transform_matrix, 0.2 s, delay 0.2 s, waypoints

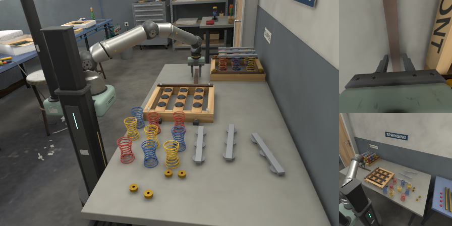R 494 -534 22, 0 0 -100, 5 -100 0, 40. Base. Camera -1129 -676 628, 86 18 -48, 18 -98 -6
matrix: 0.999 0.050 0.003 0.494 0.050 -0.999 0.005 -0.534 0.004 -0.005 -1.000 0.022; gripper: 0.040
base: 0.000 0.000 0.000

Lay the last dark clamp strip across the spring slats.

matrix: 0.999 0.052 -0.003 0.494 0.052 -0.999 -0.004 -0.534 -0.003 0.003 -1.000 0.013
